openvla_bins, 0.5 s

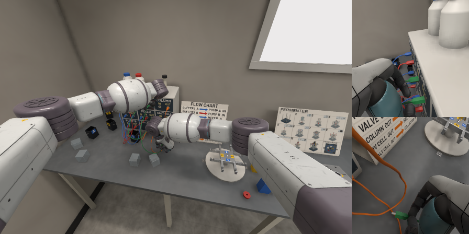R -97 221 880, -41 62 66, 89 42 15, 0, tips 24 49 133, 28 65 136, 9 56 79. L -199 -55 894, 3 51 86, 100 2 -4, 6, tips 24 -39 133, 26 -78 135, 9 -54 93. Base. Camera 1536, 0 -82 -58

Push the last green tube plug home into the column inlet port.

128 127 127 128 128 128 0 128 128 128 128 128 128 128 128 128 94 117 87 135 160 129 14 128 128 128 128 128 128 128 128 128 128 128 128
